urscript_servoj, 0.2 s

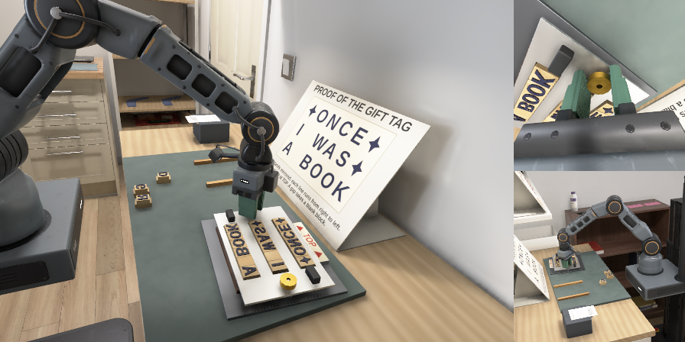R joints 17 33 91 0 56 -152, 536 -147 53, -1 0 -100, 71 71 -1, 27. Torso joints 458. Base. Camera 303 -653 421, 38 81 -45, 92 -39 8
servoj([0.2977, 0.5841, 1.5941, -0.0045, 0.9705, -2.6526])
rq_move(182)
set_torso([0.458])
set_base([0.000, 0.000, 0.0000])

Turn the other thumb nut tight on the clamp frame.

servoj([0.2988, 0.5830, 1.5962, 0.0043, 0.9645, -2.6151])
rq_move(218)
set_base([0.000, 0.000, 0.0001])
